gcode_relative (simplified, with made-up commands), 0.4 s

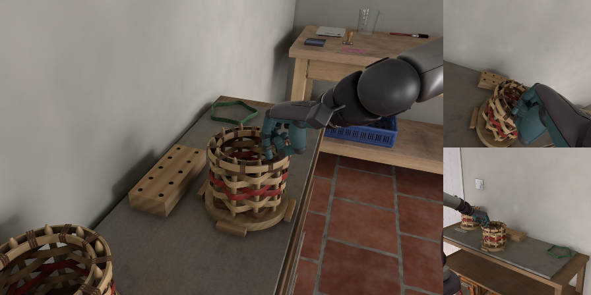R 501 88 176, 25 -4 -97, 87 -43 24, 0, tips 21 44 80, 18 50 122, 6 44 75, -12 52 120, -22 39 60. Base. Camera 390 637 525, 31 -80 -52, -93 -36 1

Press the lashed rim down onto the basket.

G91 G1 X0.1 Y0.1 Z-0.5
M100 (ring) 0.7 0.9 -0.1
